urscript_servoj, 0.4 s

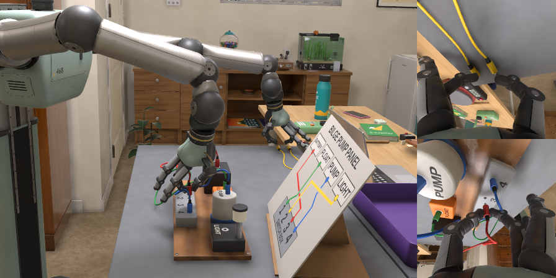R joints 106 26 -129 68 -66 44 -92, 596 -216 92, -24 23 -94, -71 -70 1, 5, tips 0 -12 144, 23 78 145, 0 11 146, -23 78 145. L joints 82 26 -88 18 -69 -12 69, 729 483 25, 19 22 -96, -97 21 -14, 26, tips 0 23 129, 23 -96 135, 0 -21 131, -23 -101 131. Torso joints 694. Base. Camera 953 -1317 551, -26 92 -28, 96 28 3
servoj([1.8473, 0.4452, -2.2452, 1.1902, -1.1580, 0.7680, -1.6046]) # right
rq_move(244) # right
set_thumb([0.000, -0.012, 0.144]) # right
set_index([0.023, 0.078, 0.145]) # right
set_middle([0.000, 0.011, 0.146]) # right
set_ring([-0.023, 0.078, 0.145]) # right
servoj([1.4273, 0.4575, -1.5301, 0.3180, -1.2127, -0.2054, 1.2068]) # left
rq_move(202) # left
set_thumb([0.000, 0.023, 0.129]) # left
set_index([0.023, -0.096, 0.135]) # left
set_middle([0.000, -0.021, 0.131]) # left
set_ring([-0.023, -0.101, 0.131]) # left
set_torso([0.694])
set_base([0.000, 0.000, 0.0000])

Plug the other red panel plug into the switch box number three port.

servoj([1.8188, 0.3681, -2.2958, 1.0987, -1.1857, 0.8331, -1.6332]) # right
rq_move(255) # right
set_thumb([0.000, 0.016, 0.127]) # right
set_middle([0.000, -0.034, 0.113]) # right
servoj([1.4273, 0.4590, -1.5297, 0.3215, -1.2135, -0.2068, 1.2086]) # left
rq_move(201) # left
set_index([0.023, -0.100, 0.132]) # left
set_middle([0.000, -0.021, 0.130]) # left
set_ring([-0.023, -0.103, 0.129]) # left
set_base([0.000, 0.000, 0.0001])
